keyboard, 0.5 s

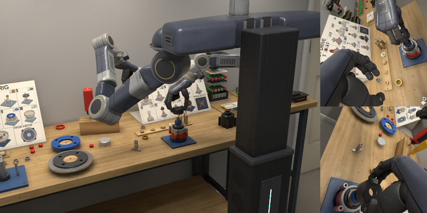R 66 580 1496, 2 100 -1, -99 2 -12, 43, tips 15 17 124, 24 75 126, 6 75 126, -10 42 56, -22 42 51. L -134 469 1463, 0 100 0, -73 1 -68, 32, tips 15 -24 125, 24 -70 125, 6 -71 125, -10 -40 66, -21 -39 60. Base. Camera 743, -1 36 93, 100 2 0

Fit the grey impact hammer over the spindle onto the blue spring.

R> a3 f13 s1 i2 e1 x15 L> x1
